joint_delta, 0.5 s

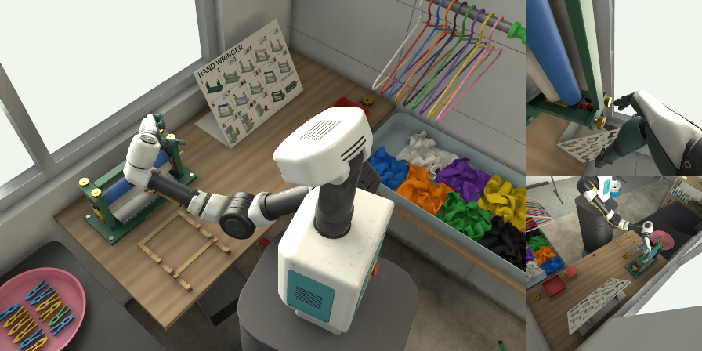R joints 45 -13 63 -67 -79 -2, 610 -277 224, -20 -79 -58, 97 -25 1, 96, tips 15 -11 123, 23 104 125, 6 100 126, -10 40 66, -21 39 59. Torso joints 364. Base. Camera -99 468 1255, 29 -55 -78, -89 -46 0

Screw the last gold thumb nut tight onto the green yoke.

R524505469504468563479t499515501i501488501m501491499l499500499 B500500500
